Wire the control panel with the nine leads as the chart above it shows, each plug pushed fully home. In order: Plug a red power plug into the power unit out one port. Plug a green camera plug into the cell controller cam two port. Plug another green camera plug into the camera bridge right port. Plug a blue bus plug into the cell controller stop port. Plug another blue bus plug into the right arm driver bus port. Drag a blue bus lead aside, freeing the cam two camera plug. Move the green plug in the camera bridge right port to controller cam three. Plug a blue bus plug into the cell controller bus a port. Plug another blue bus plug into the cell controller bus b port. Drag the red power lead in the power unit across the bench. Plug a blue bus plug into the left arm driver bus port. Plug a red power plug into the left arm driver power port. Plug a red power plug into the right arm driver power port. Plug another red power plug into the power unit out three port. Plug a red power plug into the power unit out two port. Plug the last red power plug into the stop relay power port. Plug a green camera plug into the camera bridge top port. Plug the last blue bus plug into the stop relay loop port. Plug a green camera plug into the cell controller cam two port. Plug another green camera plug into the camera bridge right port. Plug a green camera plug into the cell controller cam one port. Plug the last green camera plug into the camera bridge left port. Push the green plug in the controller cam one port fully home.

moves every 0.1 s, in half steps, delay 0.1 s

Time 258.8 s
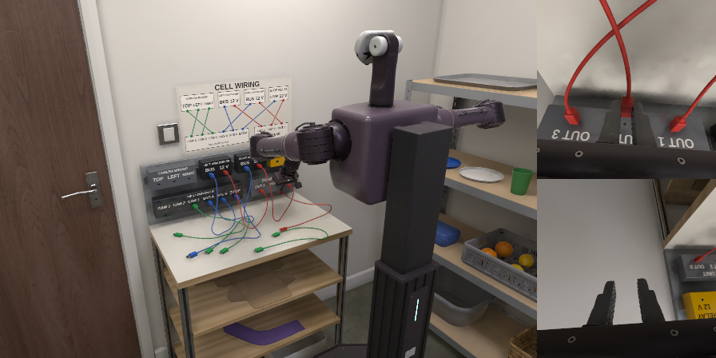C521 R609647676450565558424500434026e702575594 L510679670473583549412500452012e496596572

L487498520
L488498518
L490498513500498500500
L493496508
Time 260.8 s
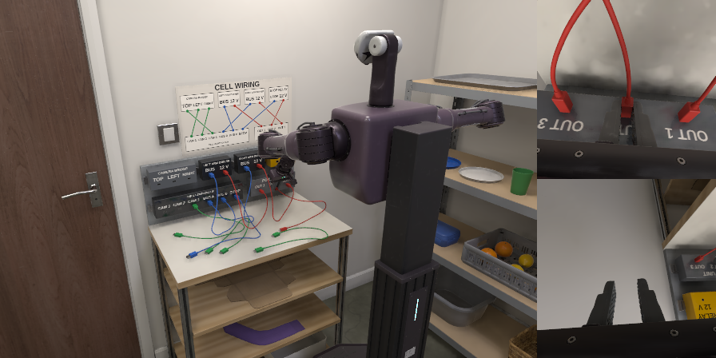C521 R609647676450565558424500435026e702575594 L505680678474584548413500451012e502596576

L501498494500500500514
hold
hold
hold
hold
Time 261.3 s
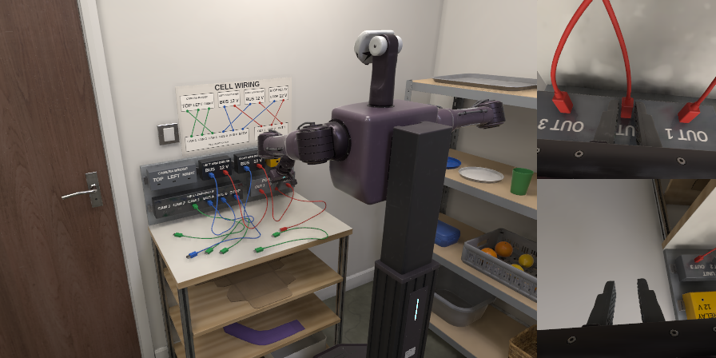C521 R609647676450565558424500435026e702575594 L506680678474584548413500451026e502596576

hold
R497500496 L500496496
R483504486498492499500 L507486483
R465510472498482499500 L515476469
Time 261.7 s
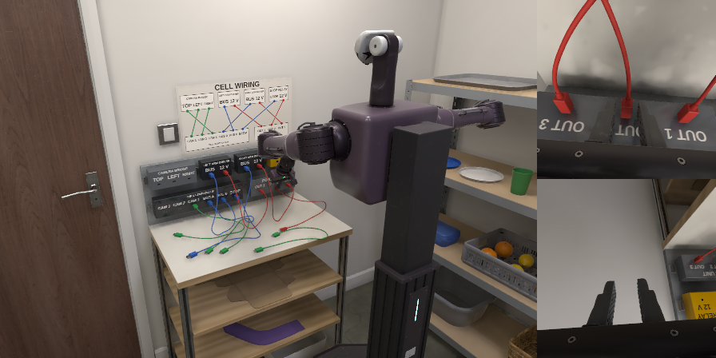C521 R607648675449565556426499433026e701575594 L507678676474584548413500451026e500595575

R447514459498474499500 L521470454
R434518450497470498500 L529470440e462486481
R425522445496466495500 L533472432e462488479
R424524444496464495500 L535476425e466492479
